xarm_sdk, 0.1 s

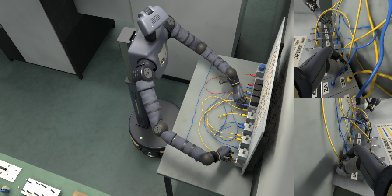R 662 -436 48, 69 1 -72, 0 100 1, 1, tips 16 36 124, 16 59 126, 7 45 63, -10 43 56, -22 42 51. L 681 -23 51, 73 -2 -68, 3 100 0, 2, tips 16 -34 124, 17 -57 126, 6 -45 63, -10 -43 56, -22 -41 51. Base. Camera 582 -1163 1689, -27 50 -82, 94 34 -11
right.set_servo_cartesian([661.8, -435.7, 47.7, 179.4, 43.6, 179.5])
right.set_gripper_position(8)
right.move_thumb(15.8, 36.0, 124.1)
right.move_index(15.5, 59.1, 126.2)
right.move_middle(6.7, 44.7, 63.0)
right.move_ring(-10.0, 43.1, 56.1)
right.move_little(-21.8, 41.7, 51.2)
left.set_servo_cartesian([681.2, -22.6, 51.2, 180.0, 46.9, 178.4])
left.set_gripper_position(17)
left.move_thumb(15.9, -34.2, 124.4)
left.move_index(16.5, -56.9, 125.8)
left.move_middle(6.5, -45.4, 62.8)
left.move_ring(-10.3, -43.2, 56.1)
left.move_little(-21.9, -41.3, 51.2)
base.move(0.0, 0.0, 0.0)

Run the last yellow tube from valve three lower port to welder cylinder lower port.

right.set_servo_cartesian([670.5, -435.7, 46.5, 179.4, 43.6, 179.5])
right.set_gripper_position(0)
right.move_thumb(16.8, 50.0, 119.1)
right.move_index(18.5, 43.1, 120.2)
right.move_middle(6.6, 44.7, 62.9)
right.move_ring(-10.0, 43.2, 55.8)
right.move_little(-21.4, 41.8, 51.3)
left.set_servo_cartesian([690.2, -20.4, 50.1, 180.0, 46.9, 178.4])
left.set_gripper_position(0)
left.move_thumb(17.9, -57.2, 115.4)
left.move_index(20.5, -33.9, 115.8)
left.move_middle(6.5, -45.3, 62.6)
left.move_ring(-10.7, -43.5, 55.6)
left.move_little(-21.8, -41.3, 51.9)
base.move(-0.2, 0.0, 0.0)
